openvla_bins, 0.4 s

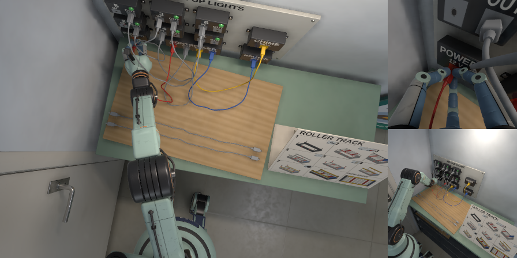R -217 -318 1059, -19 -86 47, 95 -5 31, 9, tips 0 -13 147, 8 4 146, -13 9 148. Base. Camera 2015, 2 -8 -100

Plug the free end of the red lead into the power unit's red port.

128 129 128 128 128 128 0 128 128 128 128 128 128 128 128 128 128 128 128
